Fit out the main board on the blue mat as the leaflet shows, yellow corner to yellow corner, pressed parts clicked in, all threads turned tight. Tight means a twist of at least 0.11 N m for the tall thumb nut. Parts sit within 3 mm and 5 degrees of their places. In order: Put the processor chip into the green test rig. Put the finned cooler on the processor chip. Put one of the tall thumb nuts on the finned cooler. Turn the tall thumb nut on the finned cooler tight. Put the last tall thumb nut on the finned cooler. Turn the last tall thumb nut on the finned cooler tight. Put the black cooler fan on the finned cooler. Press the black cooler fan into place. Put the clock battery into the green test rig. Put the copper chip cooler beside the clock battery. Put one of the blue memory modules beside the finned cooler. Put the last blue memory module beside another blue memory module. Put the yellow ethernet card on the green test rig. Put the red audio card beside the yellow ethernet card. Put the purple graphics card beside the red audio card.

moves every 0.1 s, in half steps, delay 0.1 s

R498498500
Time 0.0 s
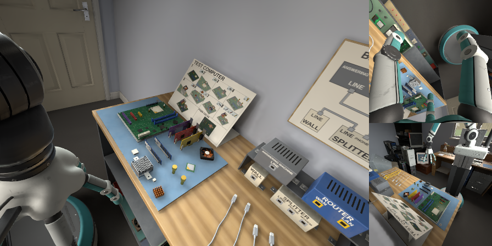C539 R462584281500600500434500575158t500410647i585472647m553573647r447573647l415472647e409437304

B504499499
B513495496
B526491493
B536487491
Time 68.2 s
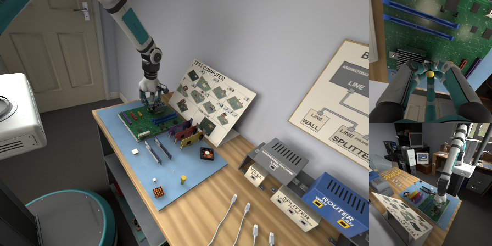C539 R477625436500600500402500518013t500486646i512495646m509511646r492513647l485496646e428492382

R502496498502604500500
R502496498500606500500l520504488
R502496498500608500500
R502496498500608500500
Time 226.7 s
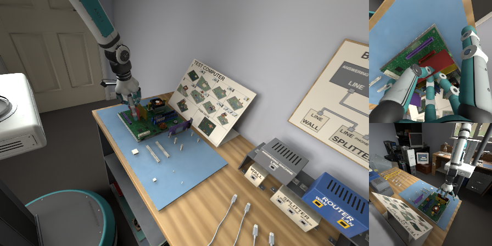C539 R459620422516598514576479561000t500496644i594470643m506507648r494507647l406469644e412476367

R499508496
R500508498
R500508498
R499506496
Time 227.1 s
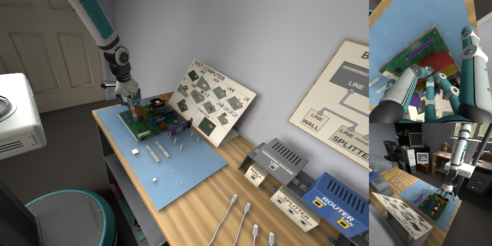C539 R459622422517597515576477562000t500496644i594470643m506507648r494507647l406469644e413477368

R499504496
hold
hold
R499504496
R499510496
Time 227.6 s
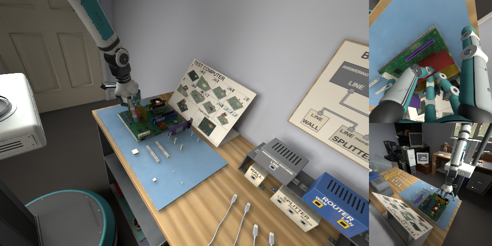C539 R459623422517597515576477562000t500496644i594470643m506507648r494507647l406469644e413477368

R497514495
R497516495
R497516495
R499514494
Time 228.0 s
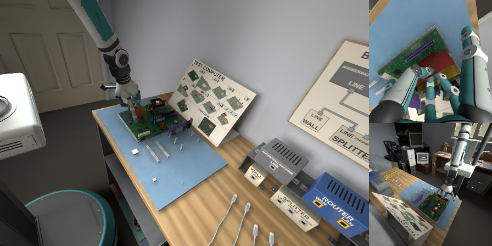C539 R459624422518597516575476561000t500497643i594470643m505508647r494508647l406469644e413477369

R499504496m487482485r512483486
R500496498
R500496498
hold
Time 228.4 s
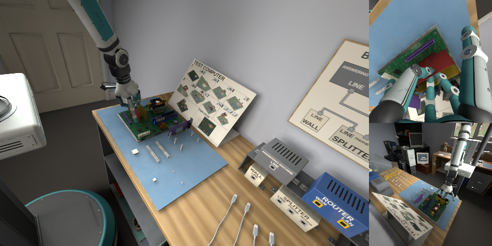C539 R459623422517597515576477561000t500496644i594470643m505508647r494508647l406469644e413477368

hold
Rm488483486
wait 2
Rt500509495m493491494r507491494
Rt500499500m499500500r500499500
Rm500501500r500501500
Rm500500499r500500499
Rt500500499m500500499r500500499
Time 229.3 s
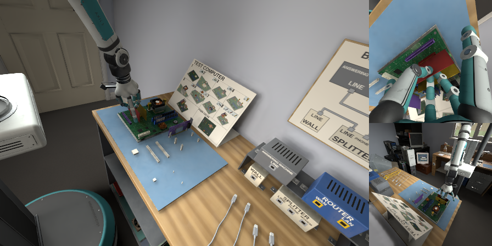C539 R459623422517597515576477562003t500494644i594470643m507509648r493509648l406469644e413477368

Rt500499499m501500499r500500499
Rt500496499m502502499r498502499
Rt500496500
Ri502499499m501502500l498499499
Rt500497502i510497493m501501500r500501500l490497493
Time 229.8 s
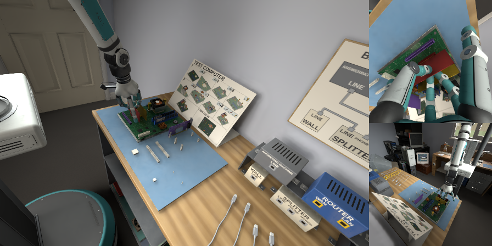C539 R459623422517597515576477562008t500491644i594469643m508511647r491511647l406469644e413477368

Rt500497502i513496490l486496490
Rt500497502i512496491l487496491
Rt500497502i510497492l489497492
Rt500498501i507498494l493498494
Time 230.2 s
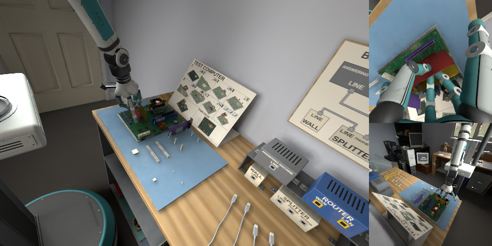C539 R459623422517597515576477562011t500488646i607465634m509512647r491512647l392465634e413477368

hold
R502490498t500497500i503499497m501501500r499501500
R502476498500502500500
R509460494500508500500t500498500
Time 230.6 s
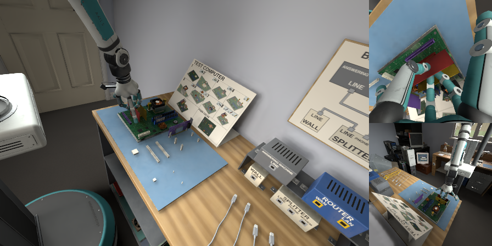C539 R459622422517597515576477561014t500485646i612464630m509512647r491512647l388464630e412476367

R524448489500518500500
R550448483498538502500
R577454478498558502500
R599466473498574502500
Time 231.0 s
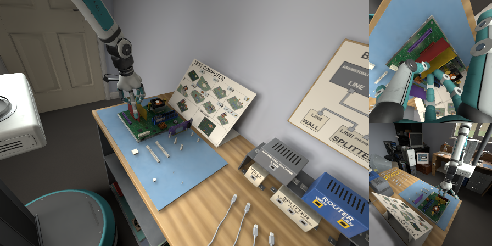C539 R467612420518598511587479545016t500484646i613464629m510512647r491513647l388464630e411474362

R608478469498580502500
R612492468498584502500
R612500468498584502500
R611510466500584502500
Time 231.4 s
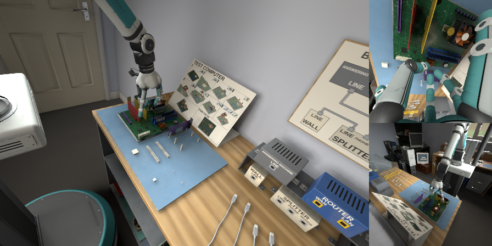C539 R490608414519598498598481488016t500484646i613464629m510512647r491513647l388464630e422480365

R611518466500584502500
R602526468500576502500
R588534473500566500500
R563538480500548500500
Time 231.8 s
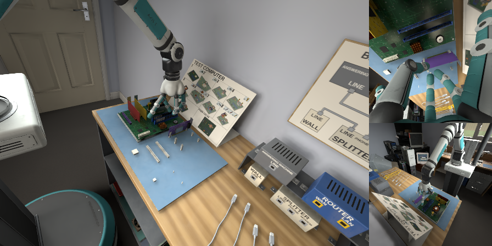C539 R512613407512599489575484436016t500484646i613464629m510512647r491513647l388464630e438491369

R534534489502528498500
R513522495502512498500
R503508497
hold
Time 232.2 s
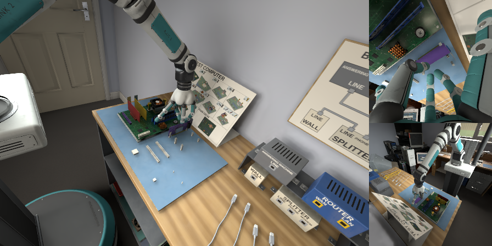C539 R519620405510599487561484423016t500484646i613464629m510512647r491513647l388464630e443497370

hold
hold
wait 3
R498506498
R498516498500502500500
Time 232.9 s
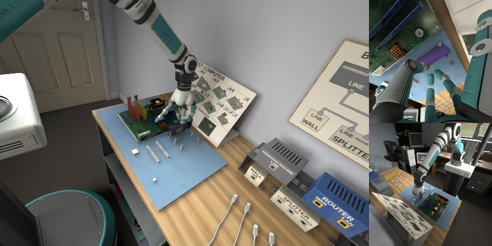C539 R519620405511599487562484423016t500484646i613464629m510512647r491513647l388464630e443497370

R498522498
R500522500
R500520498
R500514498
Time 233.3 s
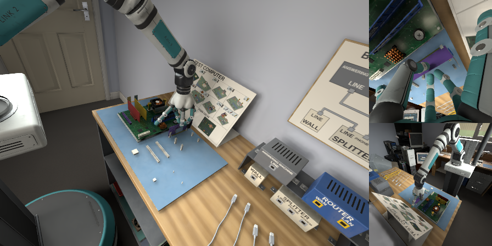C539 R519625405510599487561483423016t500484646i613464629m510512647r491513647l388464630e445499371

R500506498
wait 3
Rt500503500m497497499r502497500
Rt500505500m496495499r503496500
Rr503496500
